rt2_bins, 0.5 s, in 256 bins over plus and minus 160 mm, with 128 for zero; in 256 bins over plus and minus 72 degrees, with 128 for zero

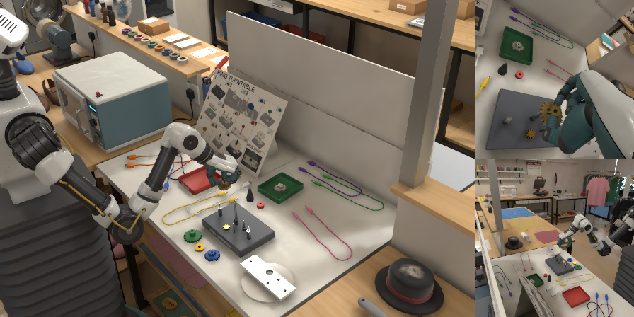R 487 -314 1038, 0 -1 -100, 97 -25 0, 8, tips 18 30 107, 18 62 108, 7 43 64, -9 41 57, -21 40 52. Camera -88 -1423 1955, 41 73 -55, 86 -51 -5

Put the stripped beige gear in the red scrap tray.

0 140 192 89 128 128 168 255 128 124 129 127 131 130 128 129 128 127 130 127 128 128 128
